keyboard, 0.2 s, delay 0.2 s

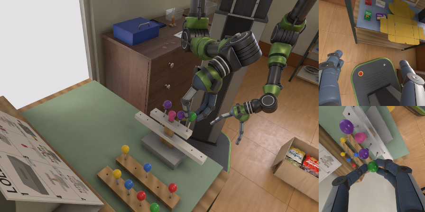R 146 434 481, -23 94 -25, 91 30 28, 15, tips 0 -16 145, 12 16 146, -12 16 146. L 403 750 721, -45 83 -32, -76 -16 63, 126, tips 0 75 145, 12 -74 147, -12 -74 147. Base. Camera 1455, 7 65 76, 99 -10 0

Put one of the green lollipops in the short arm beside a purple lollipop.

R> a1 f4 s1 x15
